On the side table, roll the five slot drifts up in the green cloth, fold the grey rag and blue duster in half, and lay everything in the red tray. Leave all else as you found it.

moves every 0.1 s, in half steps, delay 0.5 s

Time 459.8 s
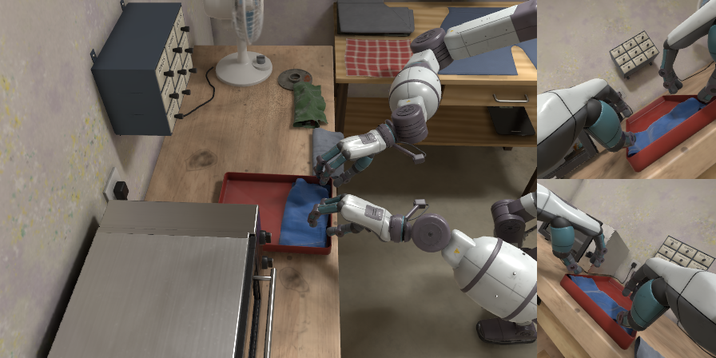C548 R530736466441579480426438474035t522530653i530586655m506585654e623724592 L523736429433571520568570479035t521470653i530414654m506415654e669732344

R492494506505502481500 L501486504494504484500
R488490507506504477500e464456494 L502480507491506479500e449420459
R485488508509504474500 L502476509490508475500
R485488508510504472500 L502474507491508471500
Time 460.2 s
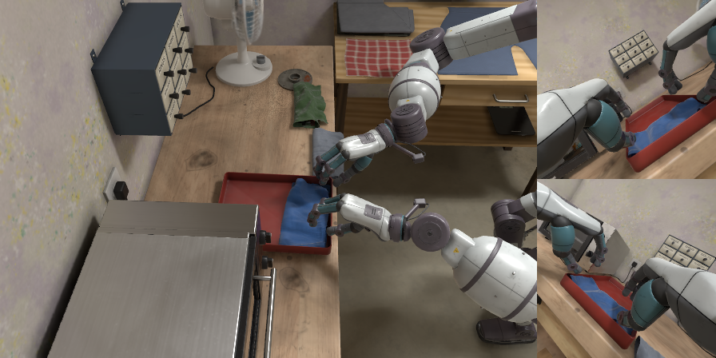C548 R529736467444581481424441474035t522530653i530586655m506585654e622722592 L523735429435574520570568478035t521470653i530414654m506415654e667729342

R485488510508504469500 L504476509491508471500
R485486510508504469500 L504474509491508473500
R485486510510504472500 L502476509491508473500
R488490507509504475500 L502478509492506475500
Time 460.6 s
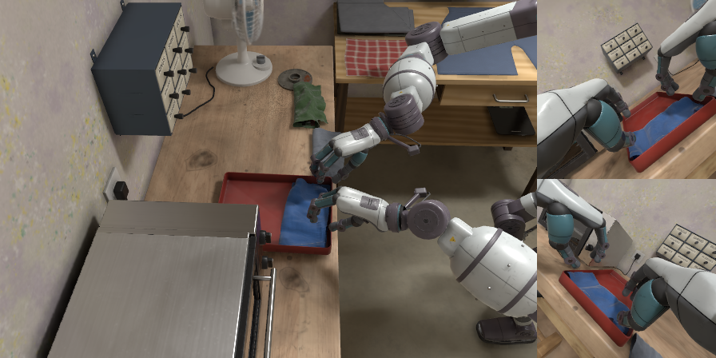C548 R528735468457589486415455474035t522530653i530586655m506585654e615715591 L523731431447583518578556471035t521470653i530414654m506415654e657715335

R490492506506502479500e476468483 L502482509493506479500
R493494504505502483500 L502486507494504484500
R495494503503502488500 L501488504495502488500
R497498503
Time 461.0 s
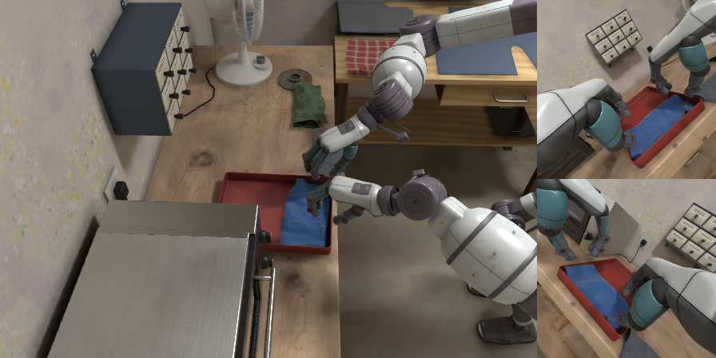C548 R526733471477597493407476474035t522530653i530586655m506585654e608706587 L525727433466593514585537463035t521470653i530414654m506415654e646703333

hold
hold
hold
R507500512502498499500t500496500i500504500m500505500 L494500513501500498500t500503500i500497500m500497500
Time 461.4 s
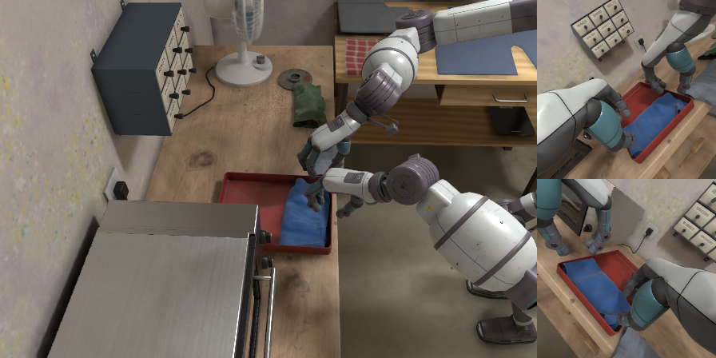C548 R525732472489599497404489475035t522530653i530586655m506585654e604701584 L526724434478597510588525459035t521470653i530414654m506415654e640700336

R514500525502496499500t500492500i500508500m500508500 L488502528t500507500i500493500m500493500
R522500541502492501500t500490500i500510500m500510500 L483504547499496496500t500510500i500490500m500490500
R531502554502490499500t500489500i500511500m500511500 L481504561497494495500t500511500i500489500m500489500
R541500571502488499500t500489500i500511500m500511500e538488575 L475504578496494493500t500511500i500489500m500489500e431526564
R546498581502486499500t500489500i500511500m500511500e547482587 L471504590496494493500t500511500i500489500m500489500e423524577
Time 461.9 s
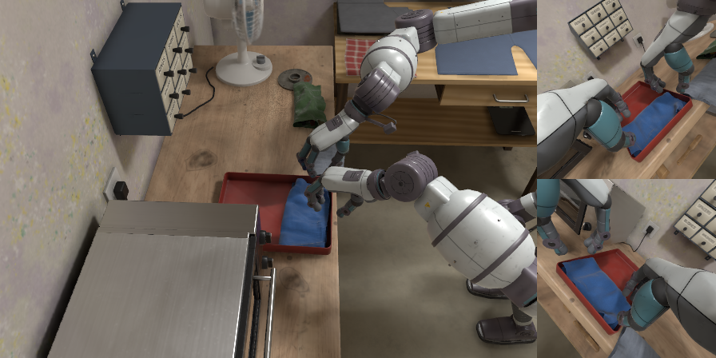C548 R525731472490599497404489474035t522530653i530586655m506586654e605701585 L526724434478597510588524459035t521470653i530414654m506414654e639701336

R551498586505486497500t500489500i500511500m500511500e554482589 L469504597496494493500t500509500i500492500m500492500e421524586
R551498586505484497500t500488500i500511500m500511500e559482587 L471506598496494493500e426522590
R551500586505484497500t500488500i500511500m500511500e564478586 L474506596496492493500e430516591
R551502586503484497500t500488500i500510500m500511500e567476582 L480506598496492493500
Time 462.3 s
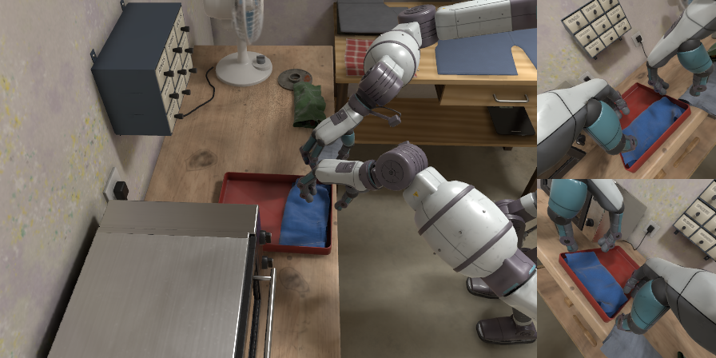C548 R530732481490600499406490469059t521518653i530598655m506598654e611700597 L522725445481598509590520461058t521481653i530403654m506403654e628706347

R551502588503486497500t500491500i500509500m500509500e572474580 L485506600497494495500
R549502588505484497500e573472576 L490508599499494496500
R546502583505482497500t500498500e572468569 L494508600499492498500
R542506576504478499500e572468563 L498510599499492498500
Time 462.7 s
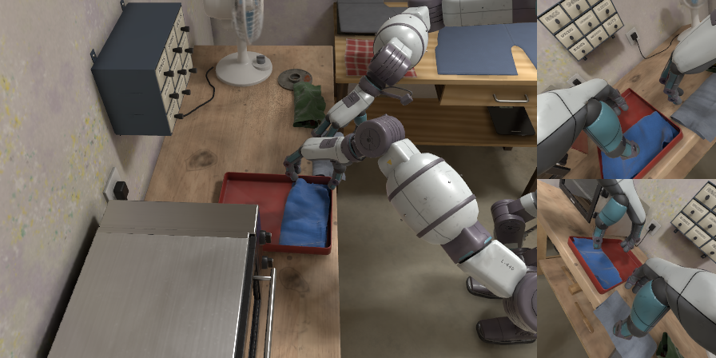C548 R540731497490600501409491459084t521506653i530611655m506611654e620697610 L517726462487599506592514464077t521491653i530393654m505393654e616710361

R535504570504474501500 L500508599499492498500
R534506565504470501500 L502510598499492498500
R531506562504468501500 L504510601499494498500
R529508562504466501500 L504508601499494498500e474498588
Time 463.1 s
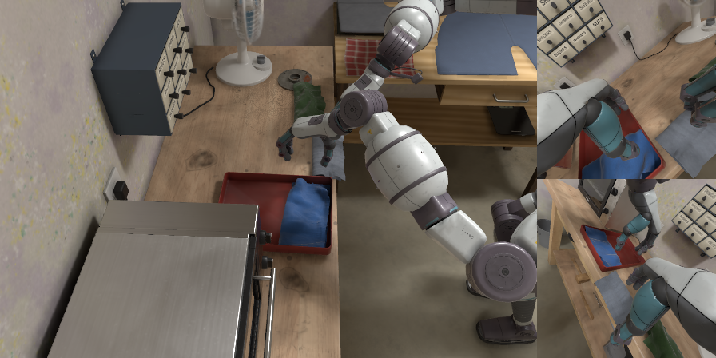C548 R552732518491600503415494447109t521493653i530623655m505623654e639690631 L514727486492600504595509470078t521491653i530393654m505393654e601713385

R529510562504466501500 L504508599499492498500e476494589
R529510562504468501500 L502508598499492498500e481494592
R529510562504468501500 L502510598499492498500e485494593
R529510562503468503500 L502508600501492498500e489492594
